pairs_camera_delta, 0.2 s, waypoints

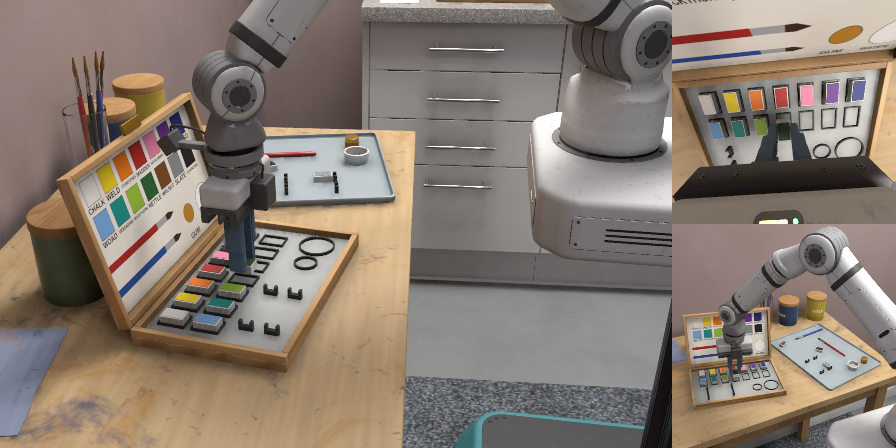R -118 42 1038, 1 89 46, 29 -45 85, 18. Base. Camera 562, -1 -89 -46

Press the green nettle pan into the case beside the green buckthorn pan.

position x=-1 y=+5 z=+4 rotation rx=+0.0 ry=+0.1 rz=+0.0 grip=-18 | base forward=+0 left=+0 turn_left=+0.0
